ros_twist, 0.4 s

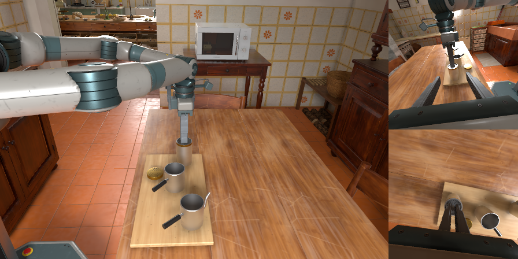R 691 128 115, 0 -1 -100, 6 -100 1, 10. L 683 293 172, 4 -91 -41, -100 -4 0, 80. Base. Camera 683 -717 614, 5 88 -48, 100 -4 2

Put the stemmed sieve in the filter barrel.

right_twist: {linear: {x: 0.001, y: 0.001, z: -0.040}, angular: {x: 0.00, y: 0.00, z: 0.00}}
right_gripper: {position: 0.000}
left_twist: {linear: {x: 0.000, y: 0.000, z: 0.000}, angular: {x: 0.00, y: 0.00, z: 0.00}}
left_gripper: {position: 0.080}
cmd_vel: {linear: {x: 0.000, y: 0.000}, angular: {z: 0.000}}
